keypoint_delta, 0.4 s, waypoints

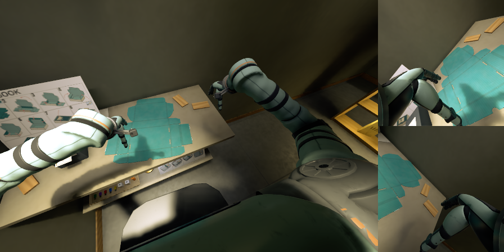R 124 386 410, 1 100 0, -32 0 95, 81, tips 13 -10 103, 18 89 104, 3 90 105. L -233 415 250, 0 100 0, 32 0 -95, 81, tips 13 10 103, 18 -89 104, 3 -90 105. Base. Head -19 51. Camera 627, 2 82 57, 100 -2 0

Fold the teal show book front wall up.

R502510499497501500496501500t500500500i500500500 L498511500502499499502499500 B500500500
